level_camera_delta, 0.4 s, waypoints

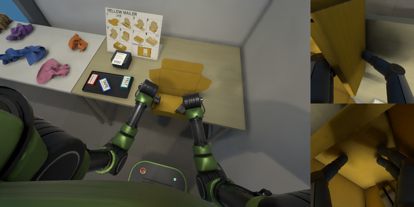R 165 784 408, -21 97 12, -61 -3 -79, 55, tips 0 -37 146, 12 36 146, -12 35 147. L -5 780 455, 39 90 19, -89 32 31, 10, tips 0 7 142, 12 -21 145, -12 -20 145. Base. Camera 806, 0 87 49, 100 0 0

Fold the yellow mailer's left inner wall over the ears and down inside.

R501508499499500501499t500499500i500495501m500500500 L506500498509491532490t500485493i500510497m500514495 B500500500
